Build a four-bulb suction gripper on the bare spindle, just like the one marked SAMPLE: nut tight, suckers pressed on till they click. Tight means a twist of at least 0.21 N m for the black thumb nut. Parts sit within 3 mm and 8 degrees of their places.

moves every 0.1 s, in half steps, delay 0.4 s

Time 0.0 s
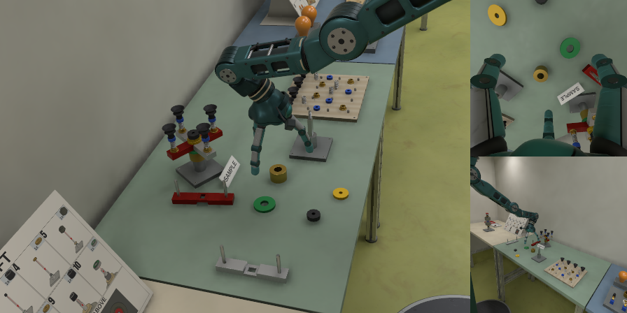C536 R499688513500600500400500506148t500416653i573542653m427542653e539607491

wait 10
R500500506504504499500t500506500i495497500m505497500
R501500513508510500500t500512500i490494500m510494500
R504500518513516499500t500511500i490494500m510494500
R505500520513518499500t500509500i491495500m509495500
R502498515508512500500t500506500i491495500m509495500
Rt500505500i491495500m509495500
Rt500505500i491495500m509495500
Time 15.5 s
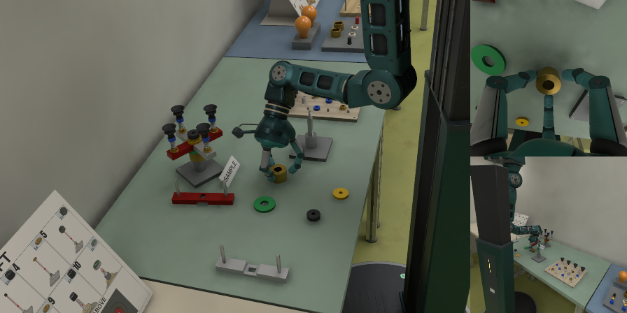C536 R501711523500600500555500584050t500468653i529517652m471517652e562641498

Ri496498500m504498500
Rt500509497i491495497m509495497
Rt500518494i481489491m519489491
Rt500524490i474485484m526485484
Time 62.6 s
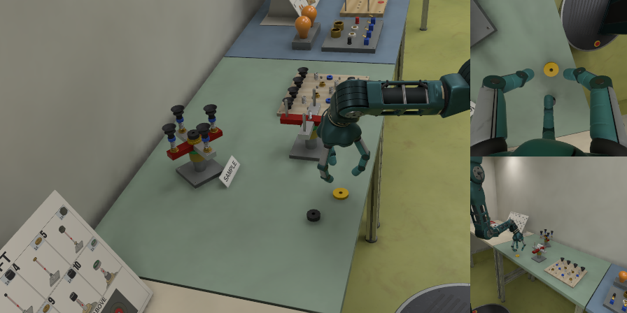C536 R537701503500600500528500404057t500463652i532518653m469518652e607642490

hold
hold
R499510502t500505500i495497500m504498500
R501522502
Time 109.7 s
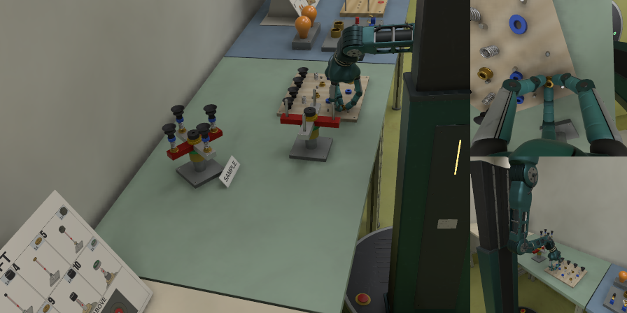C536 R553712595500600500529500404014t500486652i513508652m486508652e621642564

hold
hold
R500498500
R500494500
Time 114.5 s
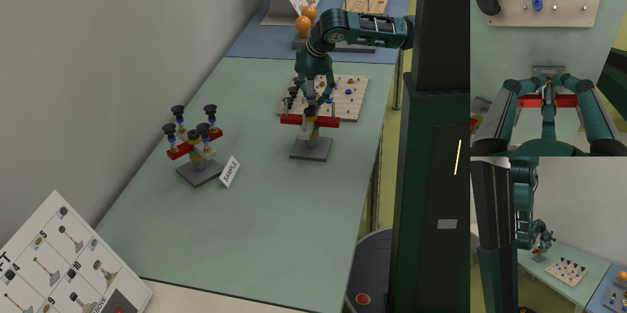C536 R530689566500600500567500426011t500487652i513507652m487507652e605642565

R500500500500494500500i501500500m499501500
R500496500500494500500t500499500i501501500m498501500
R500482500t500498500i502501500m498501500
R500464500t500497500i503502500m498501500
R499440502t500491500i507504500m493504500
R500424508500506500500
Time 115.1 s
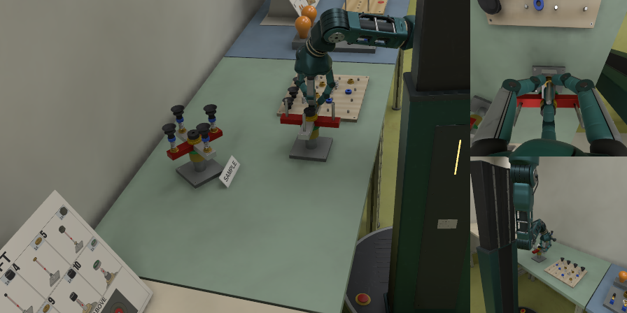C536 R530689566500600500569500427014t500485652i513508653m486508652e606642565

R504428532501528498500t500494500
R506446555501552498500
R506474570499564498500
R507500574501568498500
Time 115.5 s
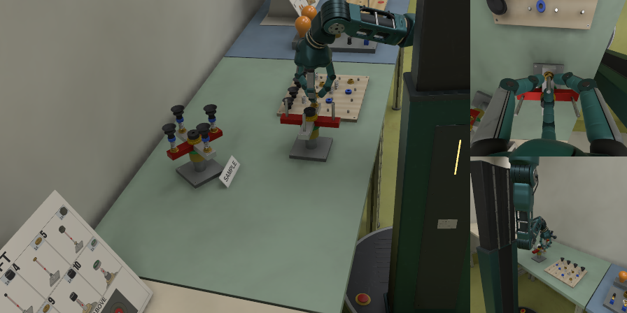C536 R529681566499600500570500428022t500481652i517510652m483510652e604642565

R509516577501568498500
R509526575500568500500
R509534575502568501500
R509540575502570499500
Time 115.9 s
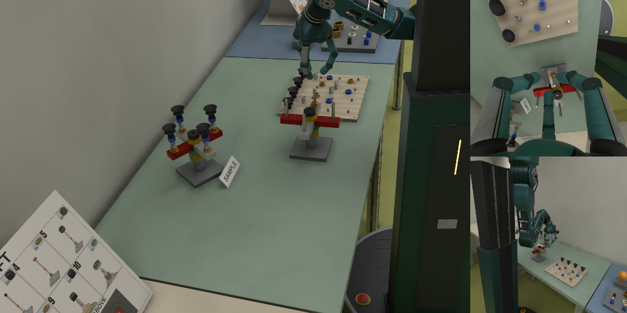C536 R531670576500600499544499410032t500475652i521512652m479512652e598641565

R507546574501568498500
R507554574501568498500
R508566572501566498500
R507576568502562501500
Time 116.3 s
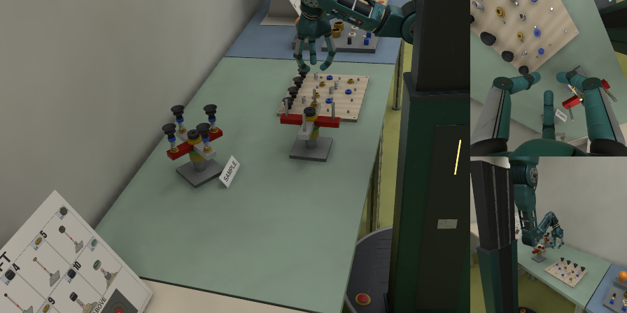C536 R533675592499600499495499400033t500475652i521512652m478512652e593641568

R507580553502550501500
R505576536502536501500
R501560519502518501500
R500542506500506500500
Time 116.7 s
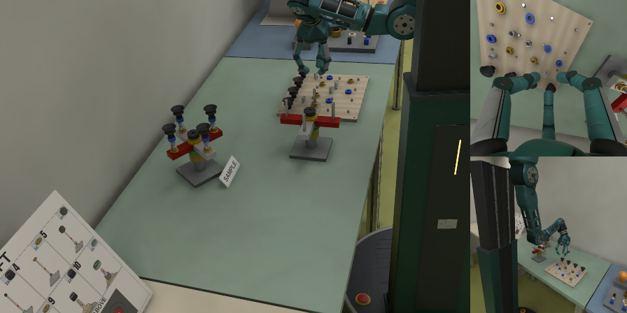C536 R535687608500600499447499415033t500475652i521512652m478512652e587639574

R500522500
R500506500
hold
hold
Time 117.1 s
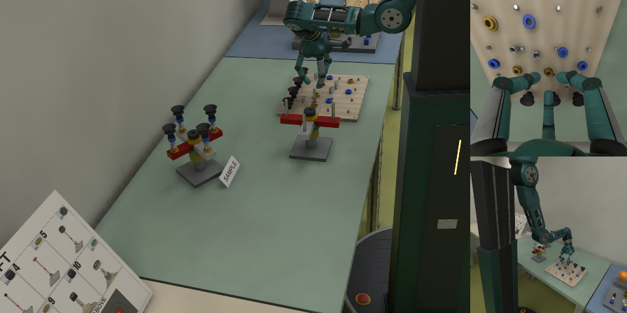C536 R536702617500600499426500433033t500475652i521512652m478512652e583637578

R500510500t500503500i498499500m502499500
R500520500t500508500i493496500m507496500
R499526498t500507500i495497500m505497500
R499526498t500504499i494497498m505497498
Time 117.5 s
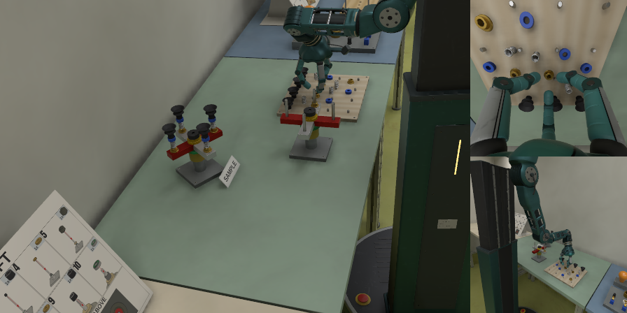C536 R536705617500600499426500433033t500475652i521512652m478512652e582636579

R500520500t500502500i498499500m501499500
R500512500t500504500i496498500m503498500
R500506500m502499501
Rm503498500
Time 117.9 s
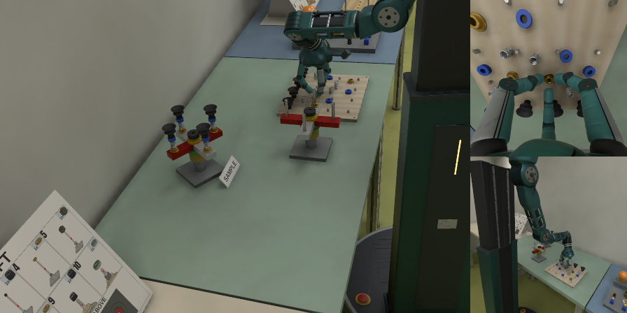C536 R536710617500600499426500433020t500482652i516509652m483510652e581636579

Rt500501499i498499499m502499499
Rt500505497i494496496m506497496
hold
Rt500505498i494496497m506497497
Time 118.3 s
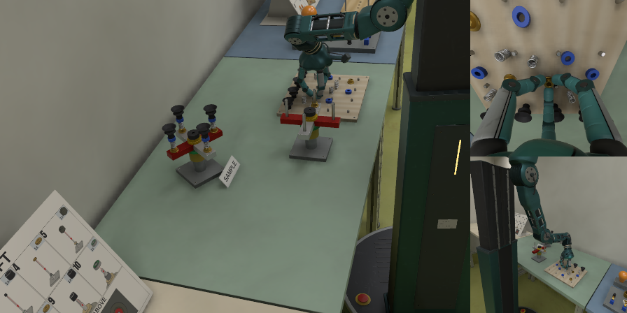C536 R536712617500600500426500433014t500485652i513508653m486508652e580636579

hold
R500496500
R500492500
R500488500
R500486500
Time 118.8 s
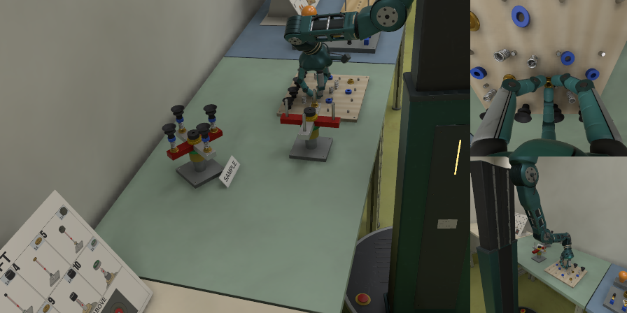C536 R536712617500600499426500433012t500486652i512507652m486508651e580636579

R500476500
R499462496500498500500
R495444486502490501500
R489430472502480501500
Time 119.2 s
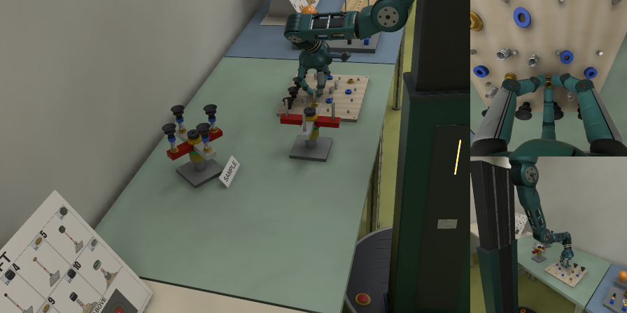C536 R536710617500600499426500433012t500487652i512507652m486508651e581636579

R480426451500466500500
R474426433498452499500
R469432421500444500500
R466440417501442498500
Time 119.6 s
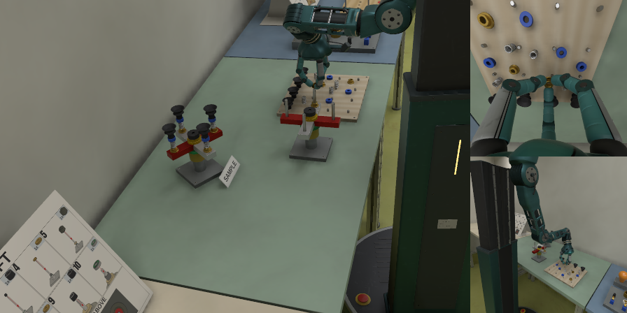C536 R535700615500600500429500430012t500487652i512507652m486508651e583637578

R463446412501438498500
R462450409500436500500
R463456407498436501500
R463460407498434501500
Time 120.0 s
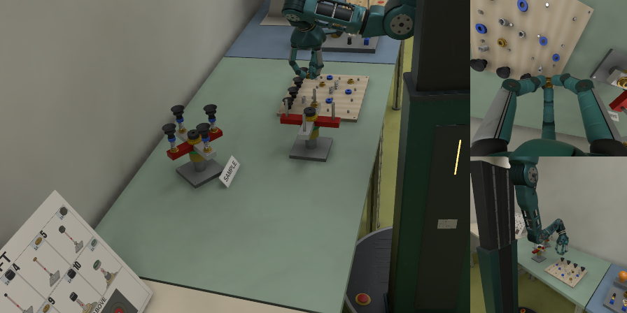C536 R529685600499600500457500410012t500487652i512507652m486508651e585638572

R463462405498434499500
R463466405500434500500
R465472414499440502500
R470482428498448501500
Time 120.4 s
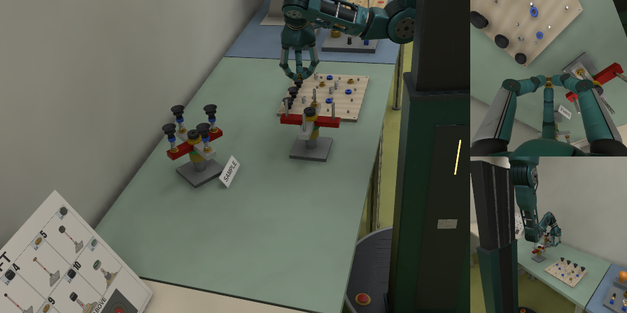C536 R521675581500600500503500400012t500487652i512507652m486508651e584638566

R480494449498464499500
R488502468498478499500
R495504486498490501500
hold
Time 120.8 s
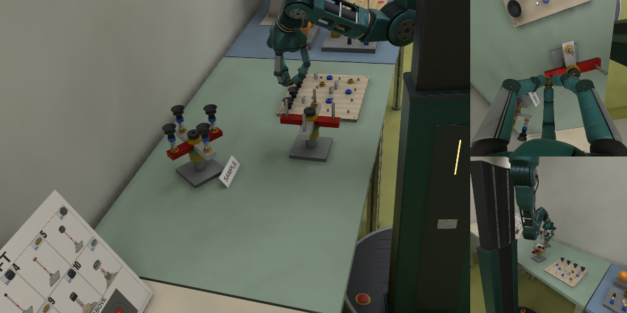C536 R513669562500600501547501412012t500487652i512507652m486508651e581637560

hold
hold
R500512500
R499522502
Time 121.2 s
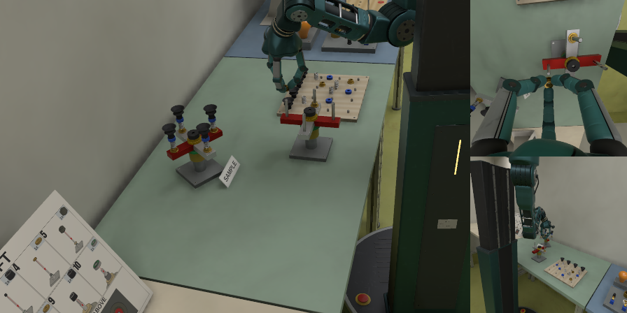C536 R510669556500600500560500420012t500487652i512507652m486508652e580636558

R499530502
R499530502
R502524501
R502516501
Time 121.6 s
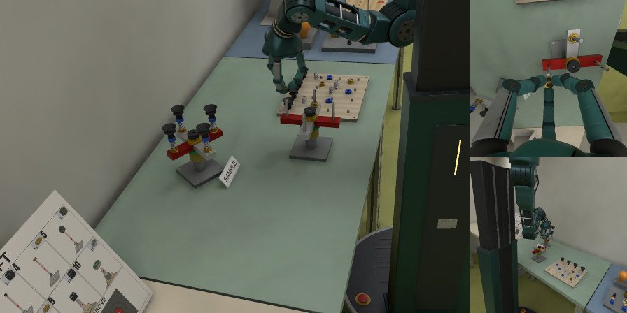C536 R510670556500600499560500420012t500487652i512507652m486508652e580636558

R500512500
R500510500
R500508500
Rt500502499i496499498m504497498
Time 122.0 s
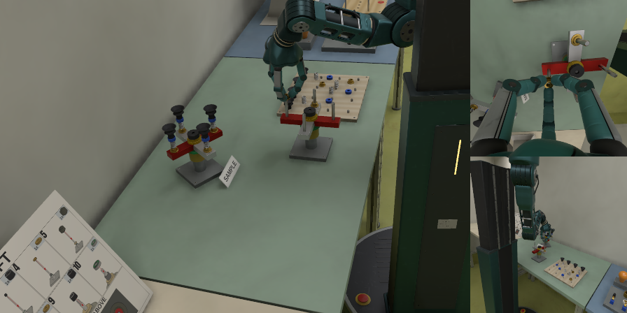C536 R510676557500600499560500420012t500487652i512507652m486508652e582637559

Ri496499498
Ri496499498
R500500500i496499498
R500508500i496499498
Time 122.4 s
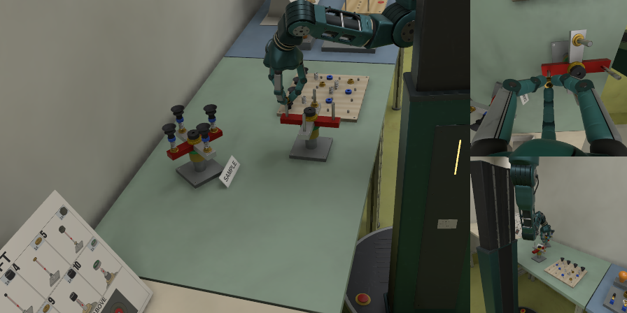C536 R510678557500600499560500420012t500487652i512507652m486508652e583637559

R500520500i496499498
R502530501i496499498
R502534501i496499498
R500536500i496499499
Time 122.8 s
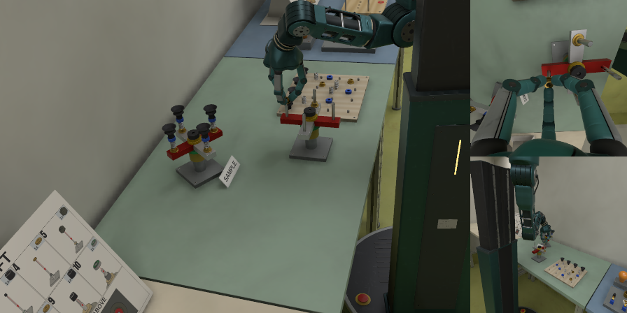C536 R510678557500600499560500420012t500487652i512507652m486508652e583637559

R500536500i496499499m505497498
R500526500i496499499
R502512501i495499498
R500504500i495499498
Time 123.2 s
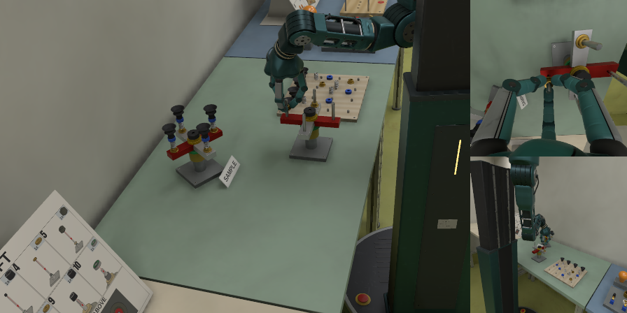C536 R510684557500600499560500420012t500487652i512507651m486508652e584638559

Ri495499498
Ri496499499
Ri496499499
Rt500501500i497499499m504498499
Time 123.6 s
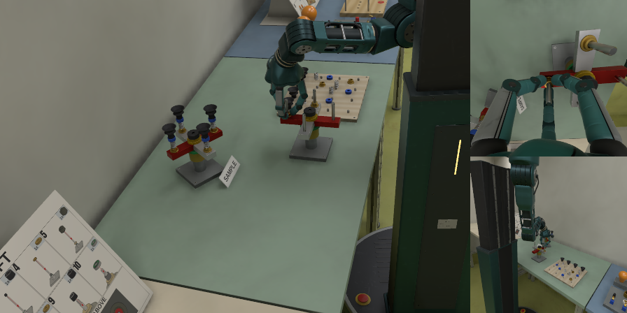C536 R510689557500600499560500420012t500487652i512507652m486508652e584638559

R500500500500496500500i499500500m501499500
R500500500500494500500t500499500i501500500m499500500
R502500501500494500500i501501500
R502496501500496500500t500498499i502501499m498501499
R500482500t500497500i502501500m498501500
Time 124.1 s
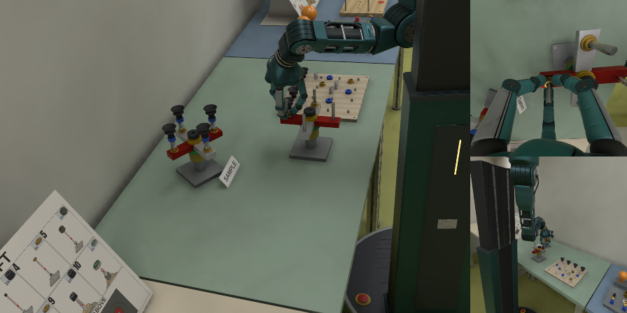C536 R510689557500600499560500420013t500486652i512507652m486508652e584638559

R499466502t500494500i506503500m495503500
R499444502t500492501i507504501m494503501
R501426504500502500500
R508418523501514498500m498501500
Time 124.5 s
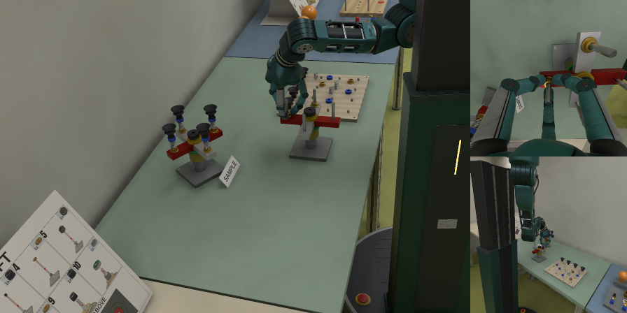C536 R510688557500600499563500422016t500485652i514508652m484509652e585638559

R518424548501528498500t500498500
R528448574500544500500
R537476593501554498500
R540498600501558498500
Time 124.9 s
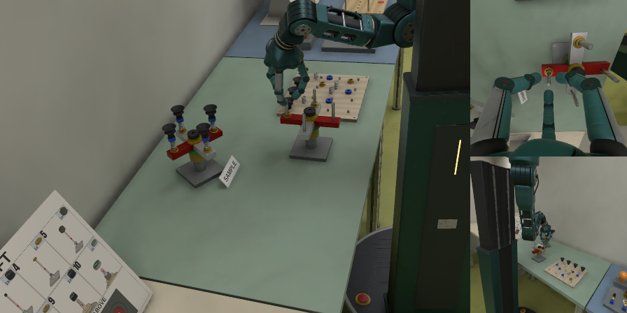C536 R511675558499600499562500421031t500477652i520512653m479512653e583638559

R540510600501560498500
R538522597502560499500
R539530595502558499500
R539534595501556498500
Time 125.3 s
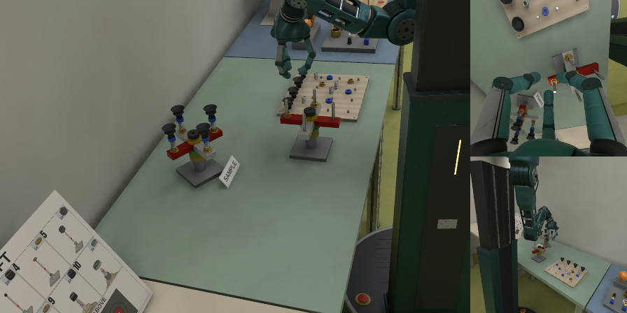C536 R517666574499600499533499405032t500475652i521512653m479512652e582637562

R537538593501556498500
R536542590502554501500
R535546588502552501500
R533552585501552498500
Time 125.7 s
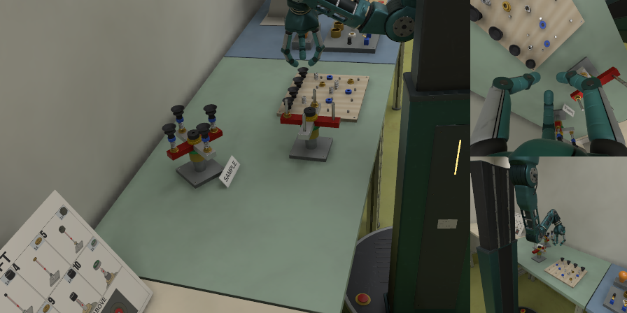C536 R526671594500600499490499401032t500475652i521512653m479512652e585638568

R532556583501550498500
R531564579502548501500
R529568572502544501500
R522570556502534499500
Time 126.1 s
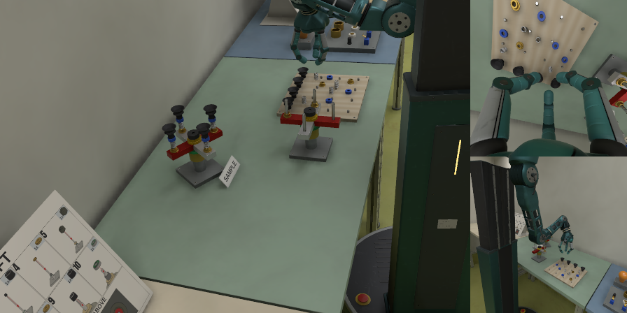C536 R534680613500600499452499413032t500475652i521512653m479512652e586638575

R515566537502524501500
R509554519502512501500
R504538507
R500520500500500500500
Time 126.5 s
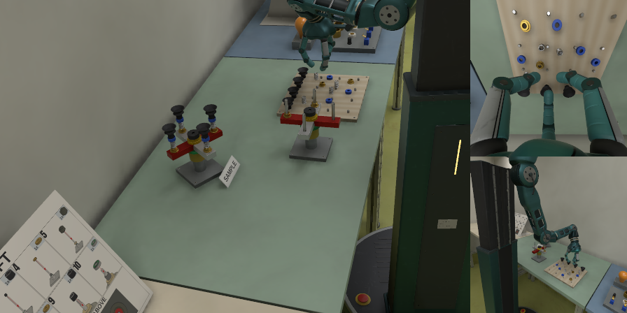C536 R541694629500600499425500434032t500475652i521512653m479512652e584636582

hold
hold
hold
R500510500t500505500i495497500m504497500
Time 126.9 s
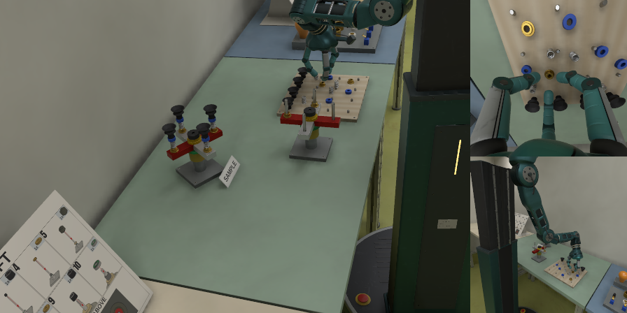C536 R543705633500600500420500440032t500475652i521512653m479512652e582635586

R499520498t500511500m509495500
R499526498i495497500m509495500
R498526499t500505500i495497500m504497500
R500520500i498499499m501499499
R500512500t500504498i493496497m505497497
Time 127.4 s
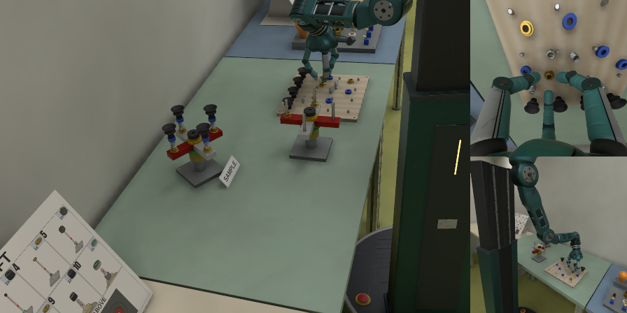C536 R542706633500600500420500440030t500476652i520512653m480512652e581635586

R500506500t500505498m506496497
hold
hold
R500498500t500505498i494497497
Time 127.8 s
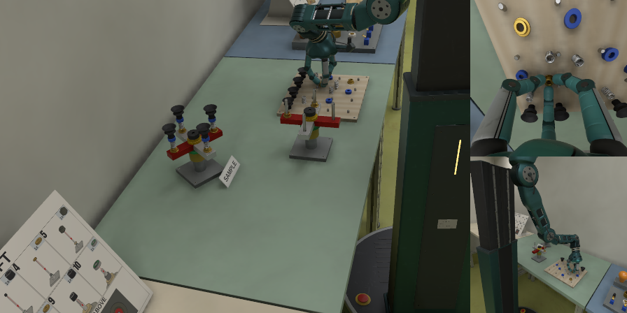C536 R542711633500600500420500440014t500485653i514508653m487508652e580634587

R500494500
R500490500
R500484500m506496497
R501472498
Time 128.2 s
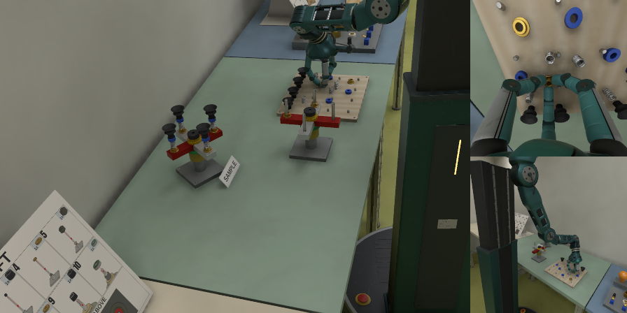C536 R542712633500600500420500440012t500486652i513508652m488507652e580634587

R502460494500496500500
R500444477500486500500
R499430456500476500500
R500428432500462500500
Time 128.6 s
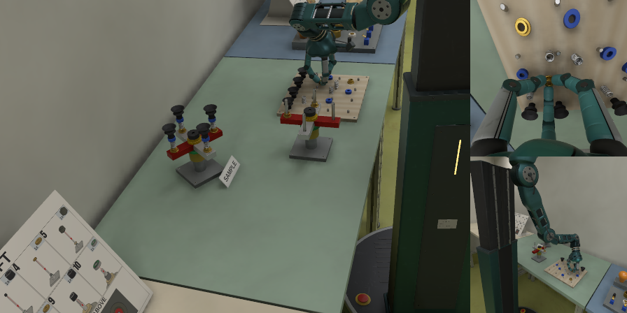C536 R542709633500600500420500440011t500487652i513507652m488507652e580634587

R500432413500450500500
R501440403501444498500
R500446399500440500500
R499454394498438499500
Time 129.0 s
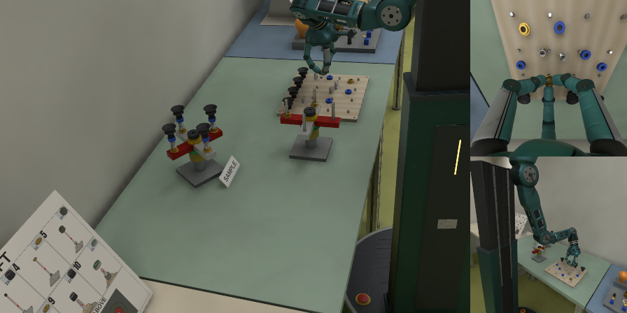C536 R542696627500600500428500430011t500487652i513507652m488507652e585637582

R498458392498438499500
R498462392498436499500
R498464390498436499500
R499466388498434499500
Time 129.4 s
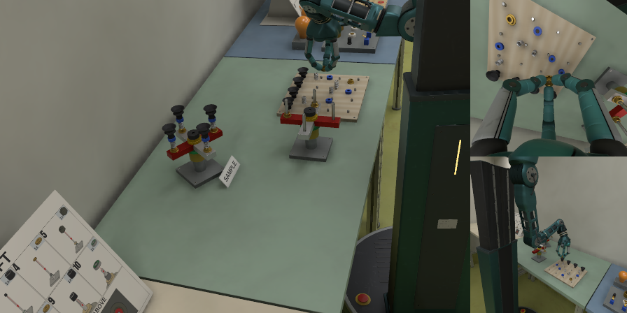C536 R541683606500600501463500407011t500487652i513507652m488507652e595641571

R499470388498434499500
R499472388498434499500
R499474388498434499500
R497478396498440499500
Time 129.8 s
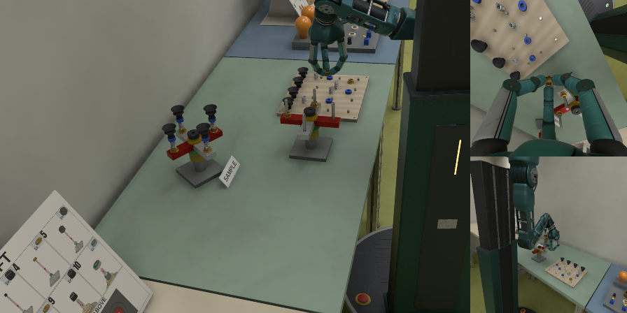C536 R541675583500600501508501400011t500487652i513507652m488507652e603642566

R498484406498446499500
R498496431498460499500
R499506456498476501500
R499506479498488501500
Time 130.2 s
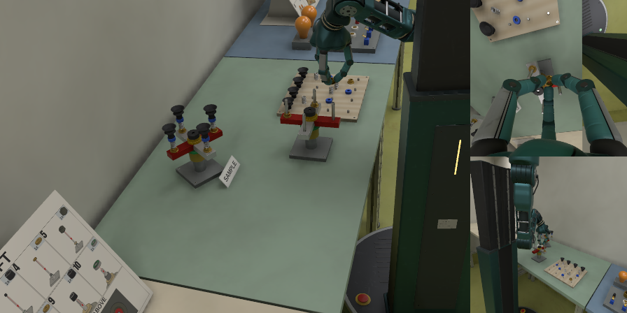C536 R540669560500600501553501415011t500487652i513507652m488507652e605642564

R500502494498496499500
hold
hold
R498510501
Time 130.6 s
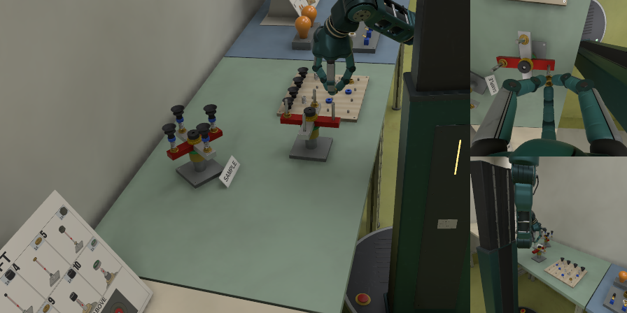C536 R540669547500600501572501431011t500487652i513507652m488507652e604642562

R498522501
R499528502
R499528502
R500522500
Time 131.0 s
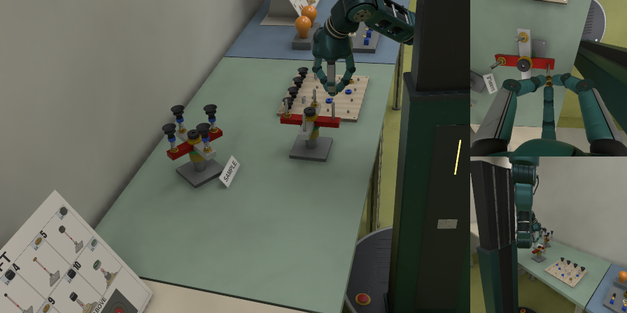C536 R539669546500600500573500432011t500487652i513507652m488507652e603642562

R500516500
R500512500
R500510500i495497498
R500506500
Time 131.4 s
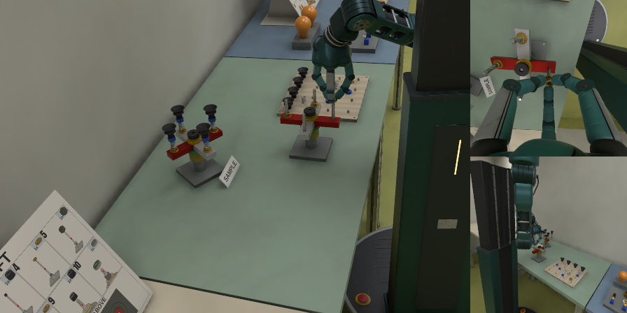C536 R539675547500600500573500432011t500487652i513507652m488507652e605642563

hold
hold
R500510500
R500520500
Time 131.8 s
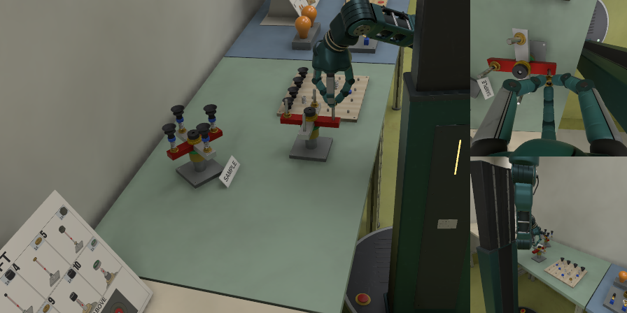C536 R539677547500600500573500432012t500487652i513508652m488507652e606642564

R500528500
R502534501
R502538501
R500536500
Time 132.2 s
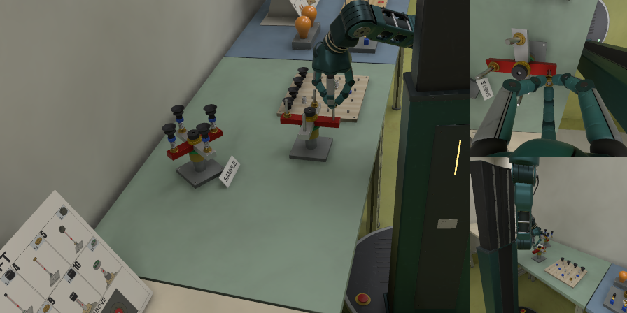C536 R539679547500600500573500432012t500487652i513508652m488507652e607642564

R500524500
R500512500
hold
hold
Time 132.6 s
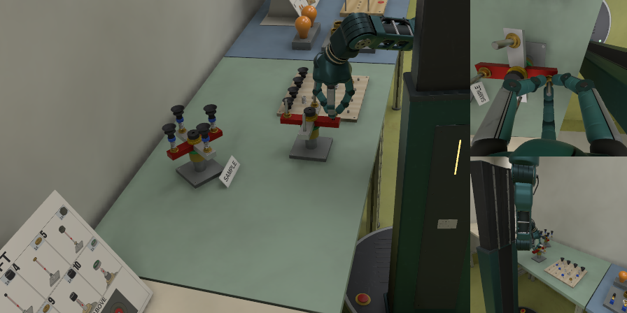C536 R539686547500600500573500432012t500487652i513508652m488507652e609642565

hold
R500500500500498500500t500503499i497498499m503498499
R500500500500494500500t500501500i499500500m501500500
R500500500500494500500t500499500i501500500m499500500
R500496500500496500500t500498500i502501500m499501500
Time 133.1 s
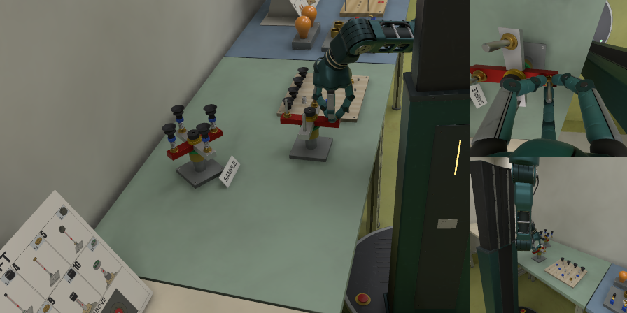C536 R539689547500600500573500432012t500487652i513508652m488507652e609642565

R500482500t500498500m498501500
R500462500t500497500i503501500m497501500
R499436502t500491500i507504500m493504500
R500416506500502500500i506503500m493504500
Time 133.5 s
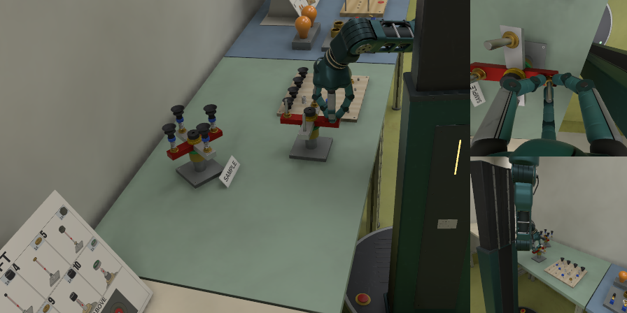C536 R539688547500600500575500434014t500485653i514508653m487507652e610642565

R501408527500512500500
R505414553500524500500
R510440581501536498500
R512472603501544498500
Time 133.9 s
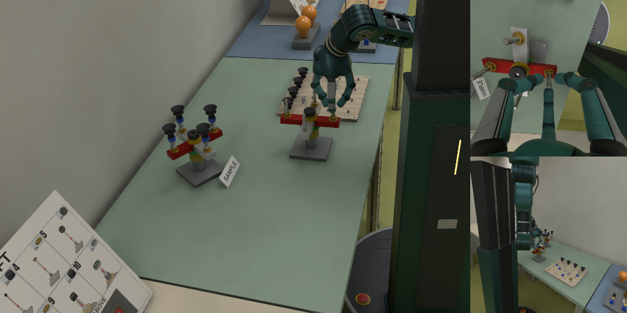C536 R539678547500600500575500434025t500479653i519511653m483510652e608642565

R516498612501548498500
R520514613502548499500
R524526612502548501500
R527534611502546501500
